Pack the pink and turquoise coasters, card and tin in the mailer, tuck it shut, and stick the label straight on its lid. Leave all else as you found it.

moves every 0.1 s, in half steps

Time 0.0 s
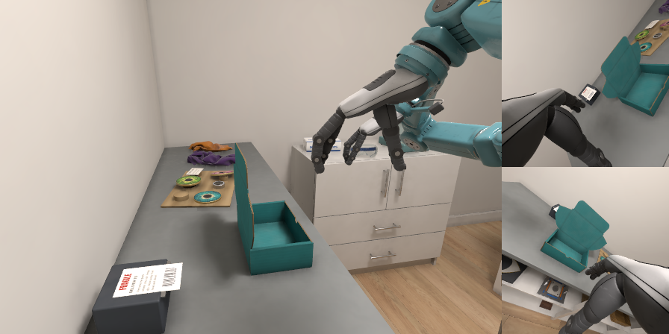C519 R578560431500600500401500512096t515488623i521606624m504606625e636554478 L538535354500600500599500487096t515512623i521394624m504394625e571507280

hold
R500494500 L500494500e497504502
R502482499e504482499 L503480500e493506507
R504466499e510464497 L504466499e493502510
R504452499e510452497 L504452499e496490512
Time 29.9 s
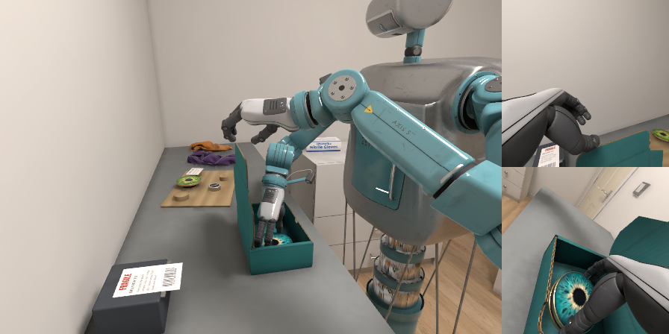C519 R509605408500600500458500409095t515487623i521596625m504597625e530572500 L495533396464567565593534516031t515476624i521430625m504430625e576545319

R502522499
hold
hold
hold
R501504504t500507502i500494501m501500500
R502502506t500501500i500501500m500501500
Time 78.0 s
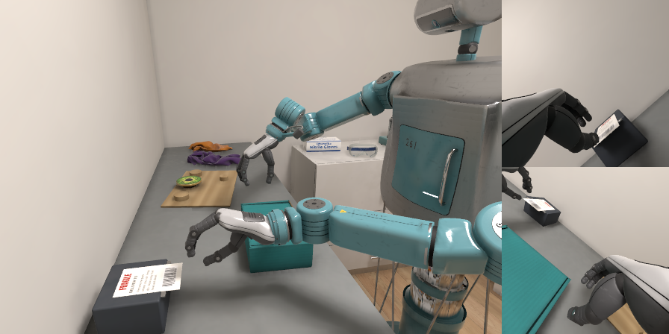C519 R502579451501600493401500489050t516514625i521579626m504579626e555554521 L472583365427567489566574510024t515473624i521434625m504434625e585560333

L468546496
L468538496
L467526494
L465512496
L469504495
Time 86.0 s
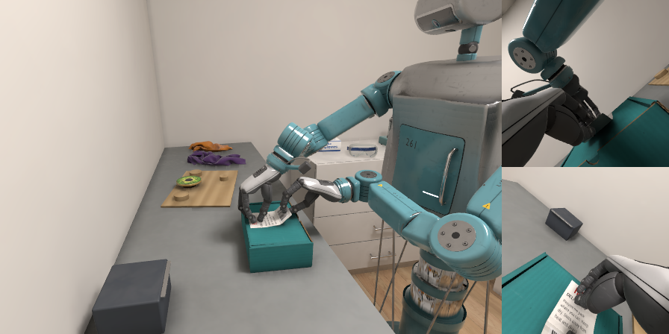C519 R500591416500600493401499489002t515538624i521555625m504555624e549560489 L520588420426567489566574510000t515461624i521447625m505446624e590576356

Lt500502500i500498500m500497500
Ri501503501m499505503 Lt500503500i500497500m500496500
Lt500507500i500493500m500494500
Lt500510501i500491501m500493501
Lt500510501
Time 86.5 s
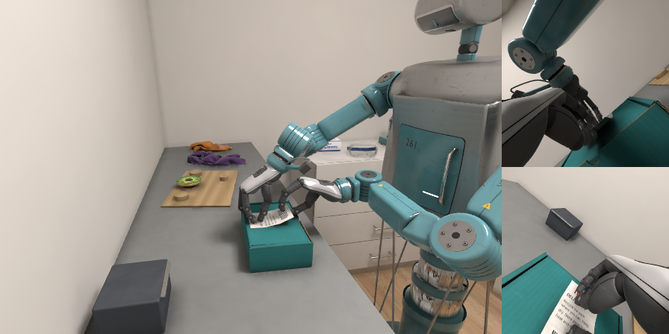C519 R500591415500600493401499489003t515537624i521555625m504555624e549560489 L520588420426567489566574510016t515469624i521439625m505438624e590576356

Rt500499501i500504501m500506504 Lt500508500
L500500500499500498500i500498500m499498501
Rm500507504 L508500501499504496500
L520496500499510491500
L532492500500518483500e502492464
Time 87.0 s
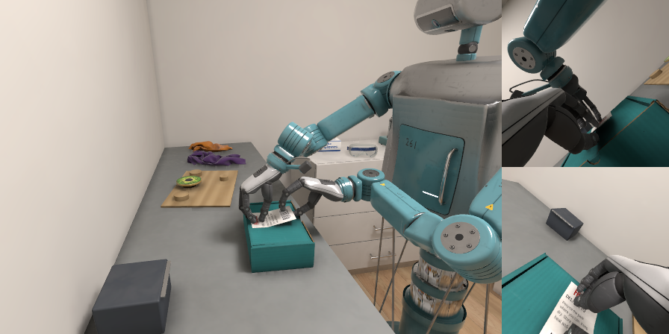C519 R500591415501600493401500489006t515535625i521557626m504554625e549560489 L522588420429570492570572506023t515473624i521436625m504436626e590576354

R500518503m500508504 L540488498501524477500t499502501e501486453
Rt500502499m500508504 L542486490499528474500t500498501e503480442
Rm500509504 L544486483498532470500t500496500e504474433
Ri500501501 L545484478500534468500e505466428
L541486475499532471500e505462430
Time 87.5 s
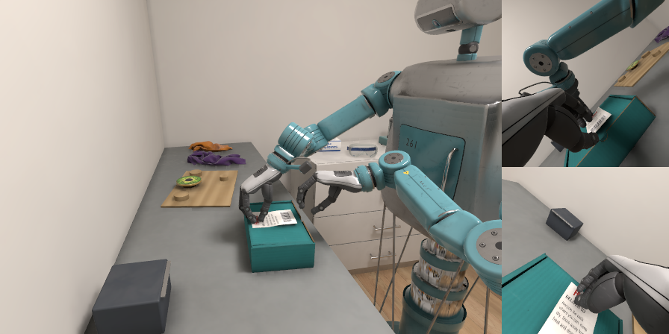C519 R500591415500600493401499489003t515537624i521557626m504555625e549560489 L535584417449586509584552484021t515472624i521436625m504436626e591570338

Rm500510504 L524490483499520481500
Ri500502500
Rm500510504
L497502500
R501514504m499511505 L497500492t500503500i500497500m500497500
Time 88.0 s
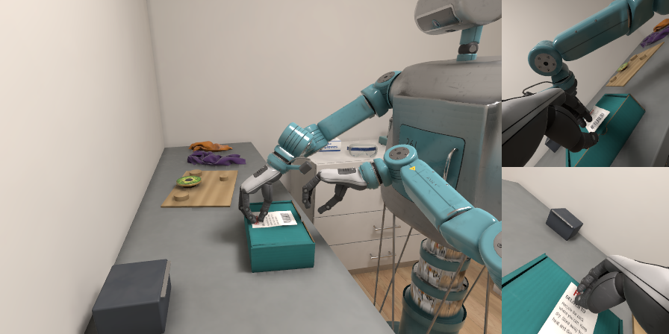C519 R500591415500600493401499489004t515538624i521557625m504555625e549560489 L538583415454588511586547478021t515471624i521436625m504436626e591566333

R505500504500502497500 L493486463t500508500i500491500m500491500
R515484507500504497500 L490468431t500514500i500486500m500486500
R544486513i500499500e503502518 L489458412
R572498518500502500500i500498500m500499499e511514529 L489458409
R558518515m500493497e516520523 L491458411
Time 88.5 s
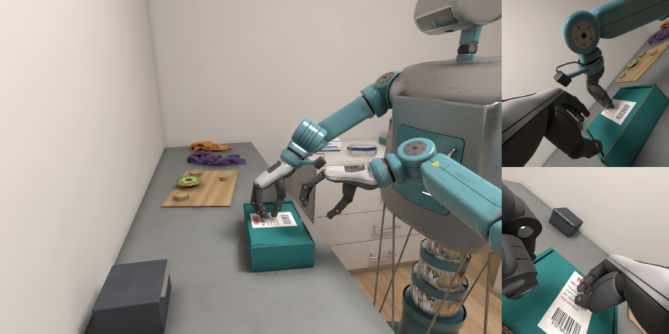C519 R511589418501600493400500491008t515538624i521557626m504564628e550561492 L535575396454588511586547478049t515485624i521421625m504421626e598557317

R525528507m501492496e514516512 L491458411i500499500
R504522499 L488460410
Rm500497499 L490464417
R508498494 L493476449
R519482492m500499501 L496492481
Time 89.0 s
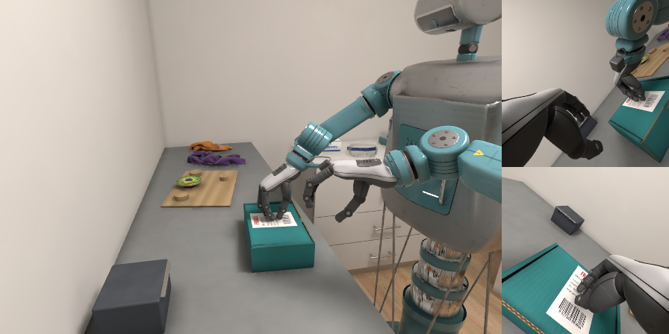C519 R513591418501600493400500491004t515537624i521556626m504556625e551563493 L533566378455588512586547478050t515486624i521421625m504421626e611543302

R537480501m500500501
R554496511
R543518511
R518528504
R503522500
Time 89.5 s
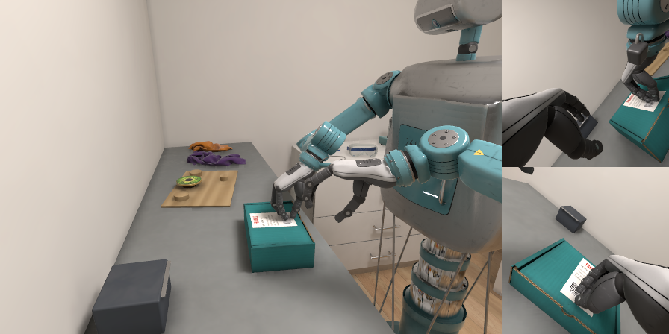C519 R521592419500600493400500492003t515537624i521556625m504555625e553565495 L533566377454588511586547479050t515486624i521421625m504421626e611543302

R502510499
R503486500m500502501
R503464500m500502501
R500464500
R499484498
